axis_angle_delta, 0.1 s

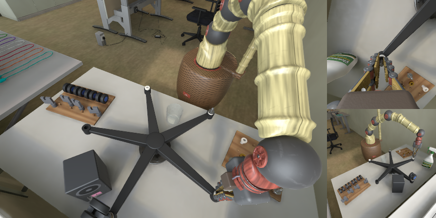R 646 449 178, 0 0 -100, -68 -73 0, 10. Base. Camera 851 361 679, -48 -41 -78, -70 71 6

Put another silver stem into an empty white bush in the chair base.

position: -0.6 0.5 -0.3; rotation: -0.97 0.20 0.15 0.1; gripper: 0.0
base: 0.0 0.0 0.0
